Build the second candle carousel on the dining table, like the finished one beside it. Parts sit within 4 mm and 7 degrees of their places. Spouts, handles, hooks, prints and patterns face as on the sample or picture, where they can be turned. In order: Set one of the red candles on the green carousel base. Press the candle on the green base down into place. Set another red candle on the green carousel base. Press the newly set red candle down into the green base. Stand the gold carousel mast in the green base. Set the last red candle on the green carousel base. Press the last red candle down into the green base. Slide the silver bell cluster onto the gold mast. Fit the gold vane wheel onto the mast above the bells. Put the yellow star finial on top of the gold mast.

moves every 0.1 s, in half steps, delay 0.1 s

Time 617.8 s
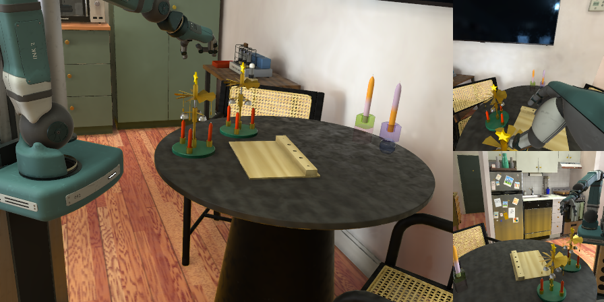C521 R482553587500577564599490513047t515504624i515590625m506543574e393499487

hold
hold
hold
hold
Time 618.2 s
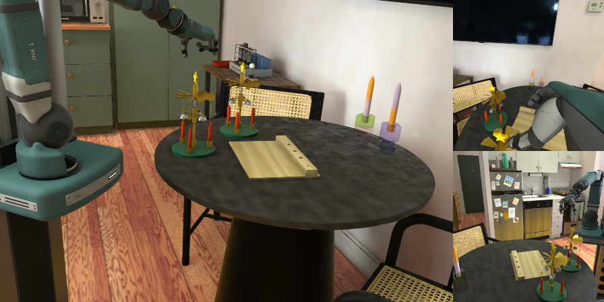C521 R482552586500577564599490512047t515504624i515590625m506543574e392499486

hold
hold
hold
hold
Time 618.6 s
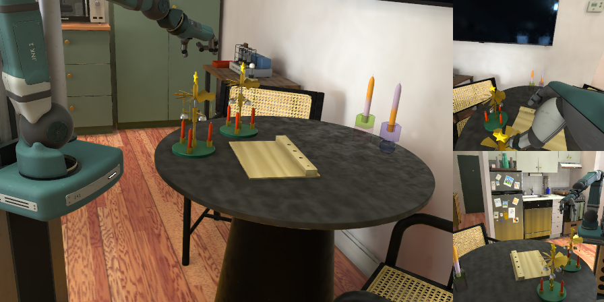C521 R482552586500577564599490512047t515504624i515590625m506543574e392499486

done
